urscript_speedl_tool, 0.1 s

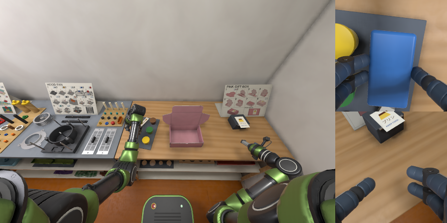R 507 646 312, 32 67 67, 88 5 -47, 40, tips 0 -29 145, 12 28 147, -12 28 146. L -254 741 454, 0 99 -13, -98 2 17, 50, tips 0 33 145, 12 -34 147, -12 -34 146. Base. Head 0 48. Camera 838, 0 74 67, 100 0 0

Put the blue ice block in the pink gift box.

speedl(in_tool([0.000, 0.000, 0.000, 0.00, 0.00, 0.00]), a=5) # right
rq_move(175) # right
set_thumb([0.000, 0.000, 0.000]) # right
set_index([0.000, 0.000, 0.000]) # right
set_middle([0.000, 0.000, 0.000]) # right
speedl(in_tool([-0.009, -0.097, -0.019, 0.36, -0.54, -0.19]), a=5) # left
rq_move(183) # left
set_thumb([0.000, 0.000, 0.000]) # left
set_index([0.000, 0.000, 0.000]) # left
set_middle([0.000, 0.000, 0.000]) # left
set_base([0.000, 0.000, 0.00])
set_head([0.00, 0.00])
